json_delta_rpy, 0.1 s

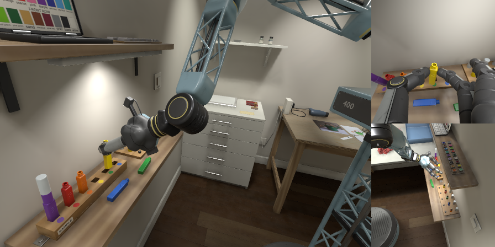R 852 -50 131, 81 -26 -53, -38 -92 -12, 15, tips 0 -19 175, 30 95 176, 0 19 177, -30 109 170. Base. Camera 646 447 443, -3 -91 -41, -100 0 7

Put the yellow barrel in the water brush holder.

{"arm": {"position": {"x": 7.4, "y": 12.2, "z": -2.7}, "rotation": {"roll": -2.5, "pitch": -1.6, "yaw": 2.2}, "grip": 0.00}}
